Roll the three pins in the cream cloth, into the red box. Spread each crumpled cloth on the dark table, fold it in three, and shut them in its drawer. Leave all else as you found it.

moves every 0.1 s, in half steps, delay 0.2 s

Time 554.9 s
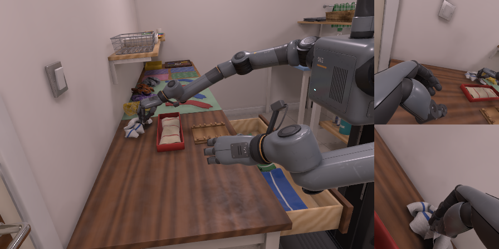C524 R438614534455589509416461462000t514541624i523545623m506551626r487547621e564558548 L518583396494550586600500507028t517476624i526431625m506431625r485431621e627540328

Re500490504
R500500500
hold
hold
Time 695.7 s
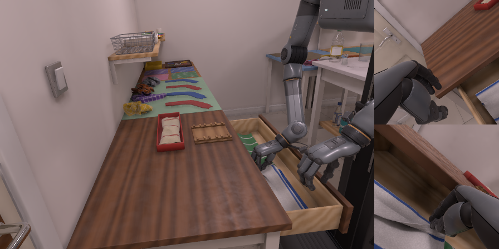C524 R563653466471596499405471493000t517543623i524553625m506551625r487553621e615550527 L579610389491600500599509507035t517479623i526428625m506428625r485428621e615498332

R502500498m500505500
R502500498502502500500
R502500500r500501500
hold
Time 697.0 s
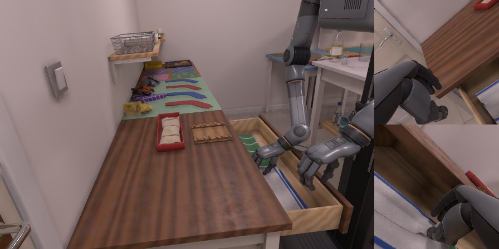C524 R565655463473596505404474493022t517528624i525565625m506566625r486566621e616551523 L579610389491600500599509507035t517479623i526428625m506428625r485428621e615498332

R500502490
R500502490
R500504490
R503502488
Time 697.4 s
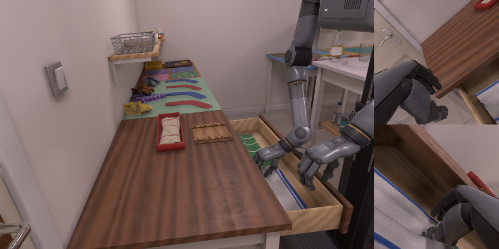C524 R565655461474596507404475493022t517528624i525566625m506566625r486566621e617551520 L579610389491600500599509507035t517479623i526428625m506428625r485428621e615498332

R501500488
R500502490
R501502488
R501502486
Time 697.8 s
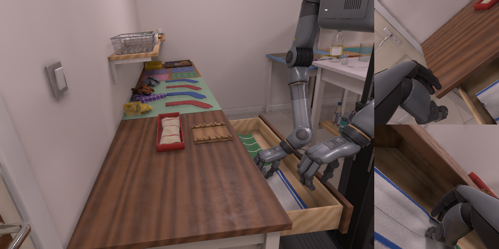C524 R565656459474596507404475493022t517528624i525565625m506566625r486566621e617552518 L579610389491600500599509507035t517479623i526428625m506428625r485428621e615498332

R501500488
R500500490
R502500490
R503502488
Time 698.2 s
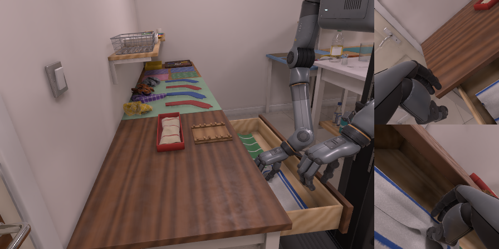C524 R565656456474596507404475493022t517528624i525565625m506566625r486566621e617552515 L579610389491600500599509507035t517479623i526428625m506428625r485428621e615498332

R500502490
R500500492
hold
hold
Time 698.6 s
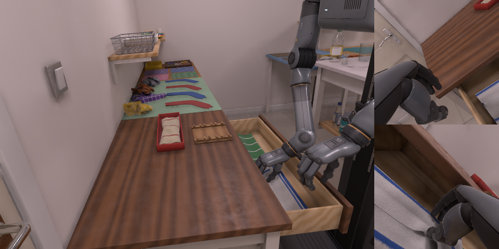C524 R565656454474596507404475493022t517528624i525566625m506566625r486566621e617552512 L579610389491600500599509507035t517479623i526428625m506428625r485428621e615498332

hold
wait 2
R500496502
R500494504
R500494506
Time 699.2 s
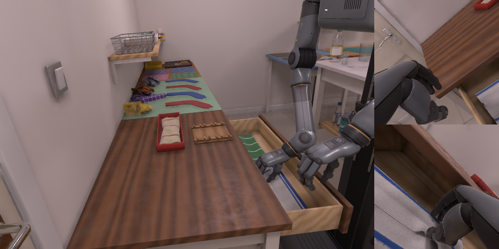C524 R566656454474596507404475493022t517528624i525566625m506566625r486566621e617552512 L579610389491600500599509507035t517479623i526428625m506428625r485428621e615498332

R500494506e493500512
R500492506e493500514
R498490506500500502500e497500512
R498492506e499500512
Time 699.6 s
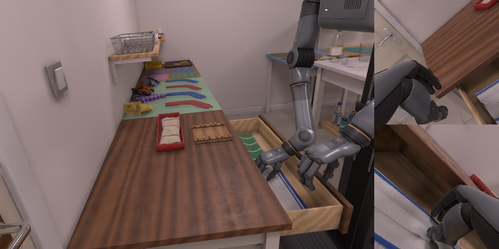C524 R566655455474596507404475493022t517528624i525566625m506566625r486566621e617552514 L579610389491600500599509507035t517479623i526428625m506428625r485428621e615498332

R500494506
R500492504
R500494504500502500500
R500498504
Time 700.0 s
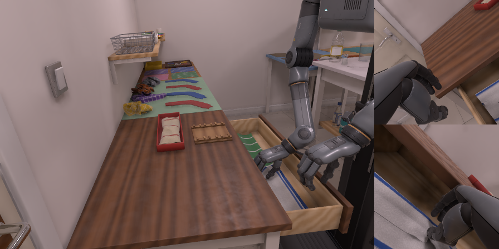C524 R565653456473596507404474493022t517528624i525566625m506566625r486566621e616552517 L579610389491600500599509507035t517479623i526428625m506428625r485428621e615498332

hold
hold
hold
hold
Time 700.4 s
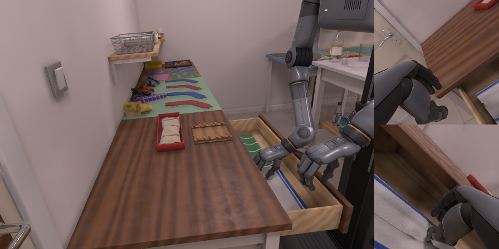C524 R565653457473596507404474494022t517528624i525566625m506566625r486566621e616552518 L579610389491600500599509507035t517479623i526428625m506428625r485428621e615498332

hold
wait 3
R504492504498498498500t500497500i500503500m500503500r500503500
R506484510t500492500i501509500m500508500r499509500
R505482518496498498500t500491500m500509500r499509500
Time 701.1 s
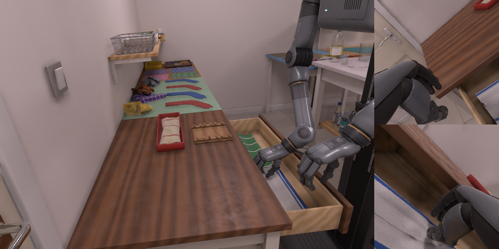C524 R565652456474596507404474493022t517528624i525566625m506566625r486566621e616552518 L579610389491600500599509507035t517479623i526428625m506428625r485428621e615498332

R505484520494498498500m500506500
R505488524496498498500
R503490526496498498500
R501492528496500498500
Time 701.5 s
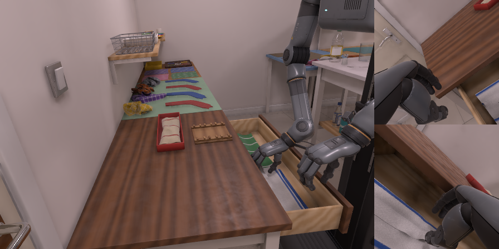C524 R567649460475597503403476493039t517519624i526574625m506575625r485575621e617551526 L579610389491600500599509507035t517479623i526428625m506428625r485428621e615498332

R501494530496500498500
R501494530496500498500
R501496530
R499498528498500500500
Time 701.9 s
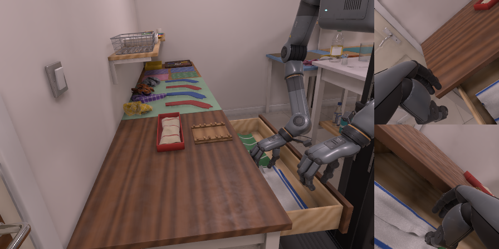C524 R567647465477597501403477493040t517518624i526574625m506575625r485575621e617549533 L579610389491600500599509507035t517479623i526428625m506428625r485428621e615498332

R499500526498498500500
R499500516
hold
hold
